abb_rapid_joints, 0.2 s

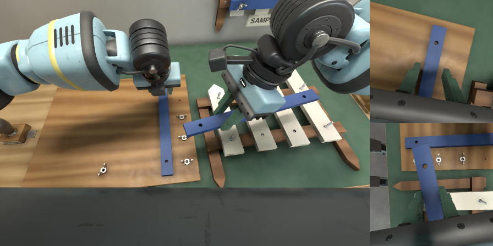R joints 110 40 -71 124 -82 87 -23, 387 -85 935, -9 32 -94, 95 30 1, 29. L joints 112 24 -87 105 -117 91 86, 533 72 859, 34 4 -94, 10 -99 0, 41. Torso joints 363. Base. Head 0 60. Camera 196 0 1247, 50 0 -87, 0 -100 0
T_ROB_R: MoveAbsJ [110.0,39.6,-71.3,124.5,-82.3,86.7,-23.4], vmax, fine, tool0;
T_ROB_R: g_MoveTo 29.1;
T_ROB_L: MoveAbsJ [111.5,24.4,-86.5,105.5,-117.5,90.9,86.0], vmax, fine, tool0;
T_ROB_L: g_MoveTo 41.1;
Set_torso [362.9];
Set_base [0.0,0.0,0.0];
Set_head [0.0,60.1];

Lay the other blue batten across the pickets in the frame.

T_ROB_R: MoveAbsJ [110.0,39.6,-71.3,124.4,-82.4,86.7,-23.3], vmax, fine, tool0;
T_ROB_R: g_MoveTo 1.2;
T_ROB_L: MoveAbsJ [110.7,24.3,-87.1,105.0,-118.4,90.1,85.9], vmax, fine, tool0;
